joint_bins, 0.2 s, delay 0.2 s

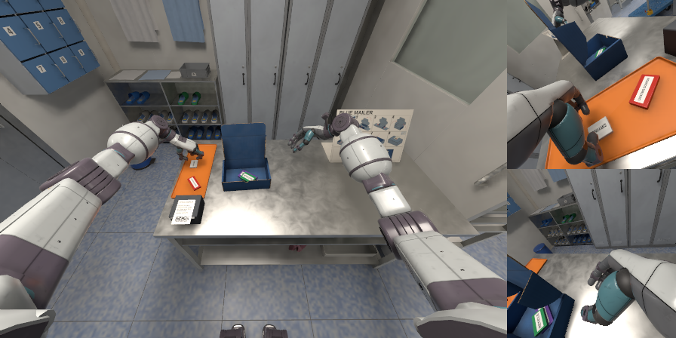R joints 49 29 -21 73 71 -73 24, 801 -210 963, -25 70 -67, 96 8 -27, 46, tips 21 24 153, 30 91 155, 6 91 154. L joints 71 32 -60 37 103 -74 -96, 824 351 846, 7 0 -100, -8 100 0, 26, tips 24 -26 133, 25 -90 135, 8 -55 93. Torso joints 554. Base. Head 0 48. Camera 126 0 1533, 67 0 -74, 0 -100 0

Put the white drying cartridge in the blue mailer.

128 128 128 128 128 128 128 100 128 128 128 128 128 128 128 128 128 128 121 121 110 135 133 116 57 128 128 128 128 128 128 128 128 128 128 128 128 128 128 128
